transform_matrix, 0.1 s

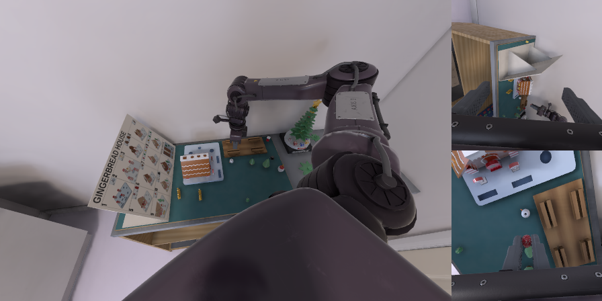R 452 -370 157, 0 0 -100, 71 -71 0, 14. L 262 439 365, 66 -56 -50, 45 -23 86, 110. Base. Head -38 52. Camera 112 -46 712, 48 -38 -79, -61 -79 0
right matrix: 0.705 0.709 0.004 0.452 0.709 -0.705 0.000 -0.370 0.003 0.003 -1.000 0.157; gripper: 0.014
left matrix: 0.597 0.454 0.661 0.262 0.796 -0.233 -0.559 0.439 -0.100 0.860 -0.500 0.365; gripper: 0.110
base: 0.000 0.000 0.000
head: -0.662 0.907

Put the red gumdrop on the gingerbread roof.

right matrix: 0.711 0.703 0.004 0.469 0.703 -0.711 0.001 -0.323 0.003 0.002 -1.000 0.172; gripper: 0.000
left matrix: 0.598 0.453 0.662 0.262 0.796 -0.233 -0.559 0.439 -0.099 0.861 -0.499 0.365
